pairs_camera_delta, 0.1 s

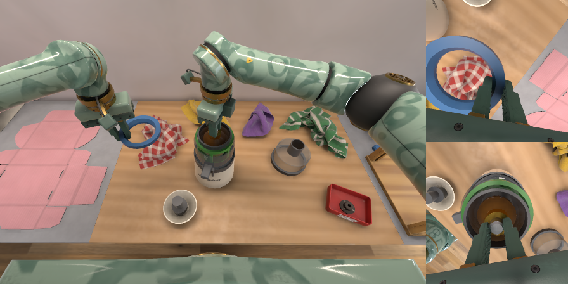R 6 -37 526, 0 58 81, 39 -75 54, 20. L -246 -20 510, 0 58 82, -95 25 -18, 16. Base. Head 0 54. Camera 662, 0 -58 -81

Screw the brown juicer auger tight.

R: position x=+0 y=+0 z=+1 rotation rx=+0.2 ry=+1.0 rz=+1.5 grip=-19 | L: position x=+0 y=+0 z=+0 rotation rx=+0.0 ry=+0.1 rz=+0.0 grip=-16 | base forward=+0 left=+0 turn_left=+0.0
